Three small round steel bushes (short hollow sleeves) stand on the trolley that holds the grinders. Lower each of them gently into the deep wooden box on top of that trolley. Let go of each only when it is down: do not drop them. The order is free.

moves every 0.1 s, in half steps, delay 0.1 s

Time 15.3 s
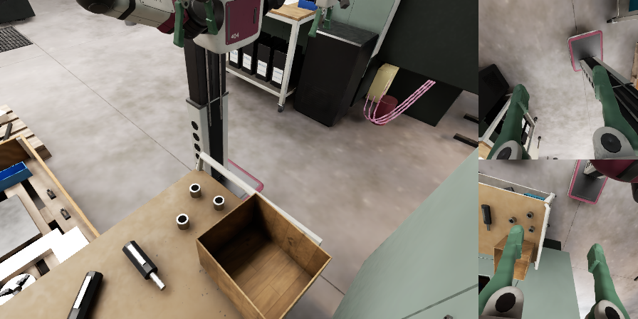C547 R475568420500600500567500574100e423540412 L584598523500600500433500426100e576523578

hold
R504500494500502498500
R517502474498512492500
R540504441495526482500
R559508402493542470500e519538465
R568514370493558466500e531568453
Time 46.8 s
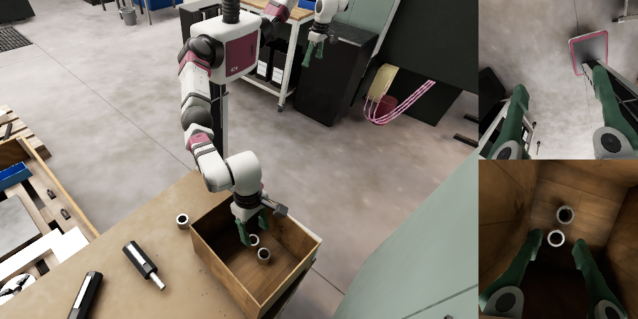C547 R517653331518596481427500431050e475612391 L584629523500600500433500426100e576554578

R470412509498516498500
R446424514496524498500
R425442520496530496500
R415460524494532494500
R411476525494534496500
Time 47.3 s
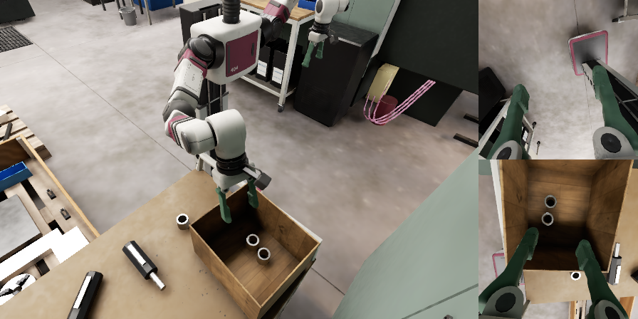C547 R501632335516595472413500451062e458607391 L584629523500600500433500426100e576554578

R411488525494534498500
R413500526494534498500
R415512524494534496500
R415526524494536498500
R419538524494534498500
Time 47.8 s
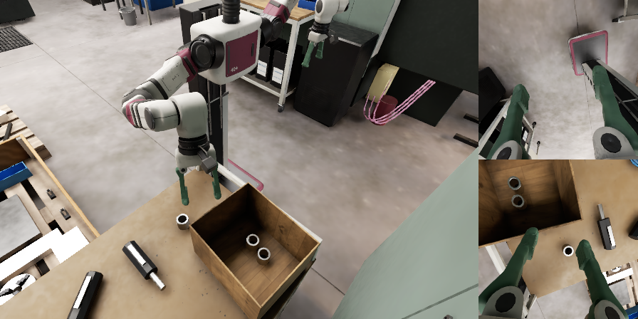C547 R480632341508592462402500478062e436604397 L584629523500600500433500426100e576554578

R431554520494534498500
R444570516494532500500
R464582511496528500500
R482582505496526500500
R494572500496520502500
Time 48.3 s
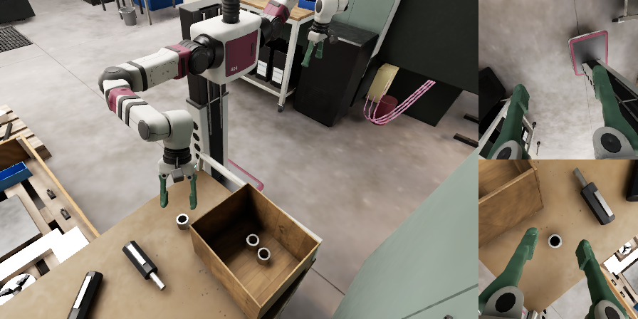C547 R465650346497590456400500508062e420594406 L584629523500600500433500426100e576554578

R498554500498512502500
R498528500500506500500
R500506502
hold
hold
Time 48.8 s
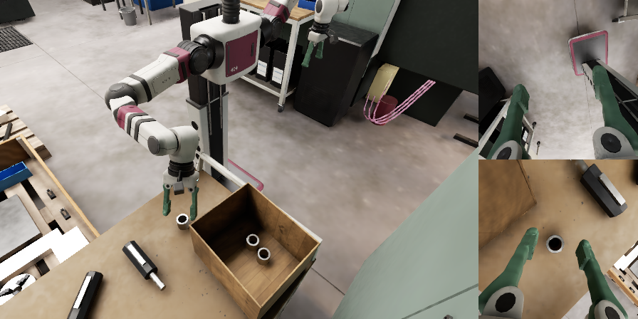C547 R464659346493589455401500516062e421606406 L584629523500600500433500426100e576554578

R500522500
R500542500
R498550498
R498548498
R500538500
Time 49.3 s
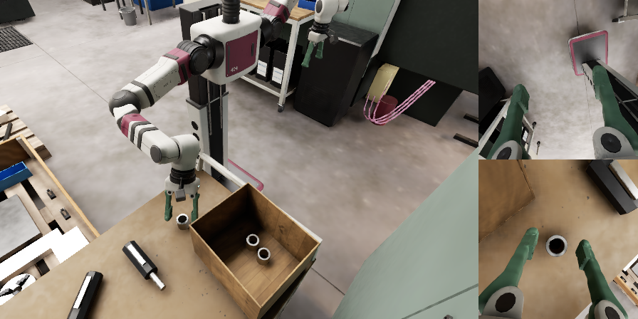C547 R464668345493589455401500516062e421612406 L584629523500600500433500426100e576554578

R500526502
R500514502
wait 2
R500500500500500500460
R500500500500500500460
R500500500500500500460
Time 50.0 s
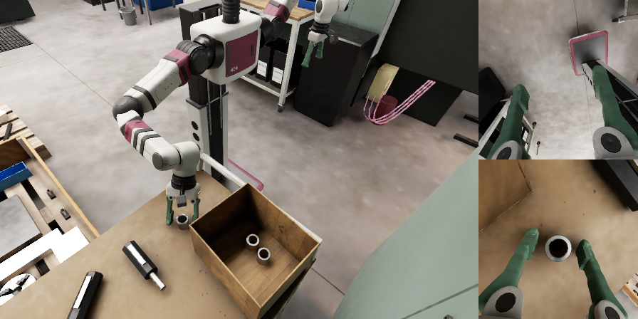C547 R464673346493589455401500516062e422617407 L584629523500600500433500426100e576554578

hold
R500498500500500500460
R500498500500500500460
R500500500500500500460
R500500500500500500464
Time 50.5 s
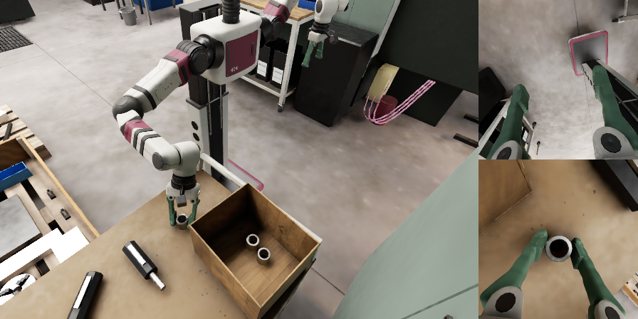C547 R464673346493589455401500516035e422617407 L584629523500600500433500426100e576554578

hold
hold
hold
hold
R500474500
R500446502
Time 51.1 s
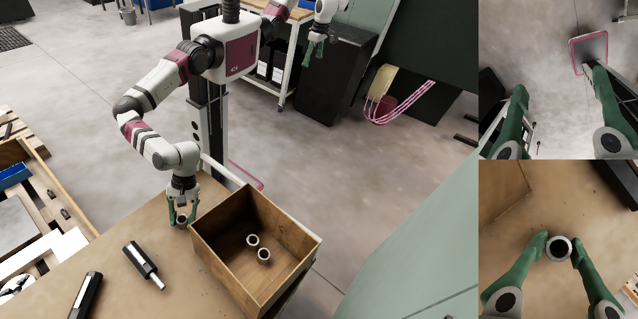C547 R464672346493589455401500516035e422617407 L584629523500600500433500426100e576554578

R500420502
R504406500
R510400494500498500500
R514404488500496500500
R525408483500492500500
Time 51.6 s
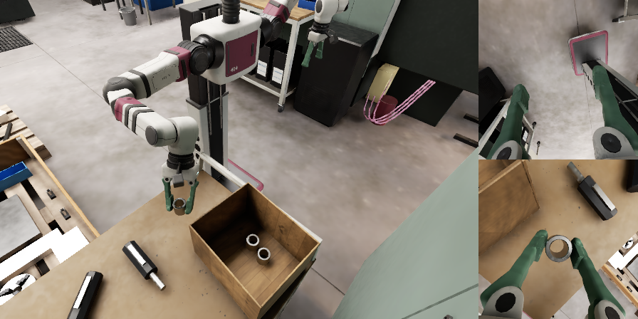C547 R466649345493589455401500515035e421601405 L584629523500600500433500426100e576554578

R535414475500490500500
R547426465498488500500
R559438458498488500500
R569456450498488502500
R578472446498486502500
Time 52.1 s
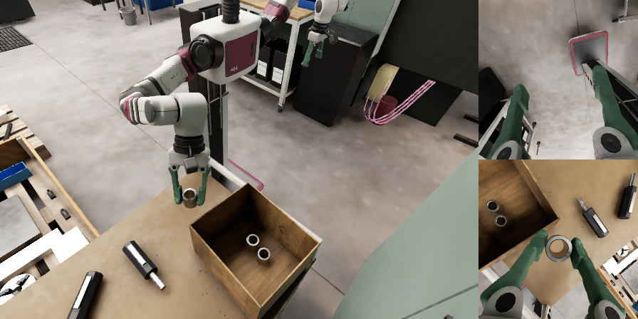C547 R477628336498589455400501505035e434602397 L584629523500600500433500426100e576554578

R582490444498486500500
R582504444496488500500
R578516446496488500500
R569522450496490500500
R555522460496492500500
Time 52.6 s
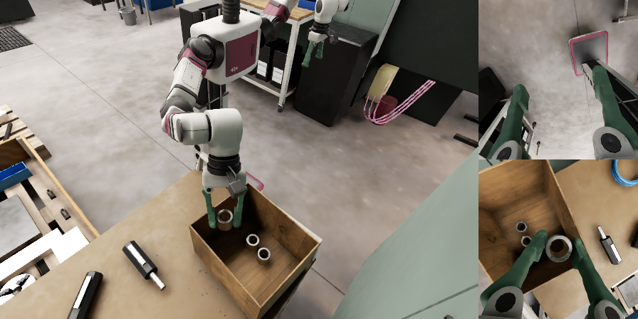C547 R499629321503590456400500492035e462604390 L584629523500600500433500426100e576554578

R541518469
R521510483
hold
R498500498498500498500
hold
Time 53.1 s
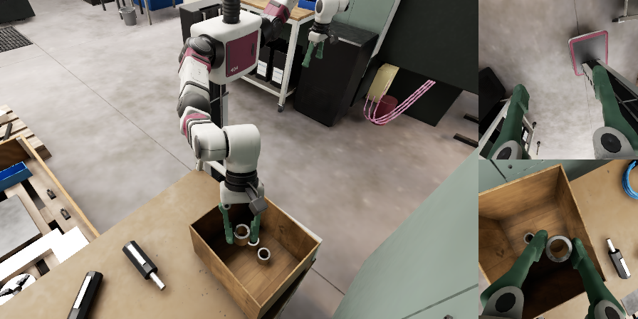C547 R507632316504589455401500489035e474601390 L584629523500600500433500426100e576554578

hold
R500522502
R500548502
R500572500
R500582500
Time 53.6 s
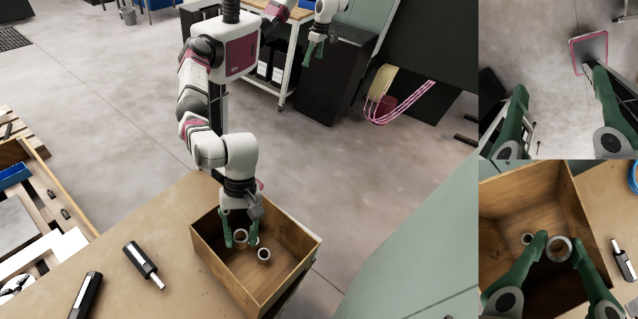C547 R506640316505589454401500490035e473604390 L584629523500600500433500426100e576554578

R500588500
R498584500
R500576502
R500564502
R500550502
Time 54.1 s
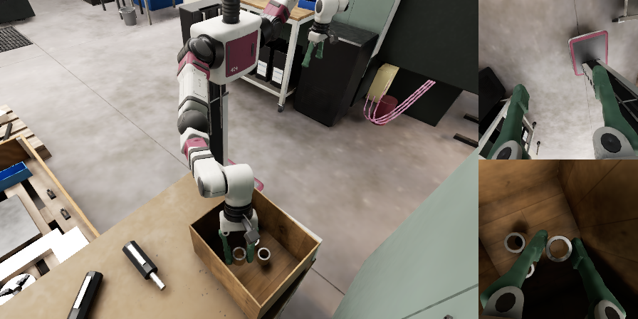C547 R506664316505589455401500489035e472617392 L584629522500600500433500426100e576554578

R498536500
R500526502
R500518502
R500512500
R500510500
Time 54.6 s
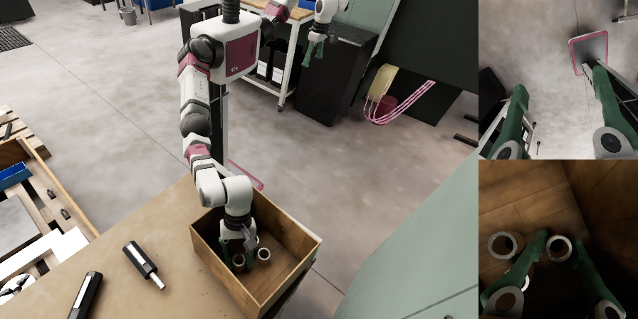C547 R506672316505589454401500489035e473619393 L584629523500600500433500426100e576554578

hold
hold
hold
R500500498
hold
hold
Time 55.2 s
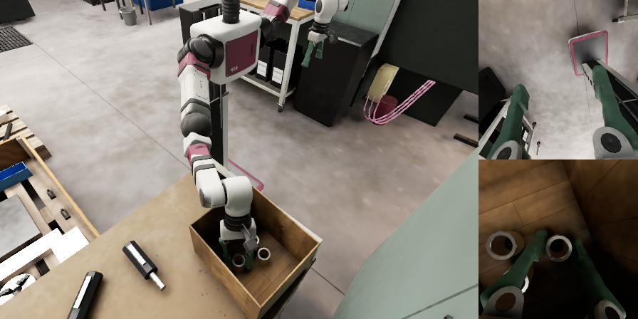C547 R506672315505589454401500489035e474619393 L584629523500600500433500426100e576554578

hold
hold
R500502500500500500515
hold
hold
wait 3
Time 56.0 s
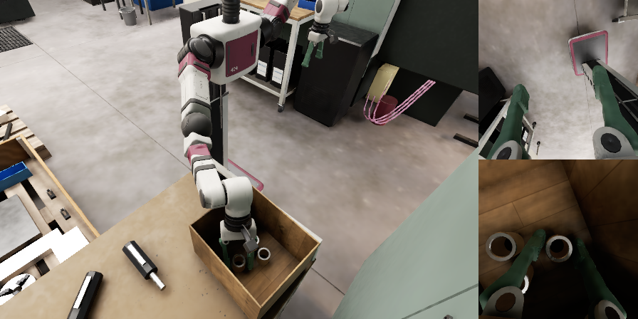C547 R506672315505589454401500489045e474619393 L584629523500600500433500426100e576554578

hold
hold
R500474500
R500446500
R500422500
R500408502500500500540
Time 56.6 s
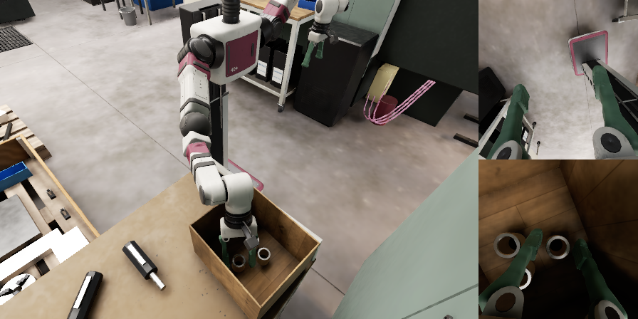C547 R506667315505589454401500489050e473618392 L584629522500600500433500426100e576554578

R498402504500500500540
R498404510502500500540
R495406520502500500540
R491410530500500500540
R489422538500500500540
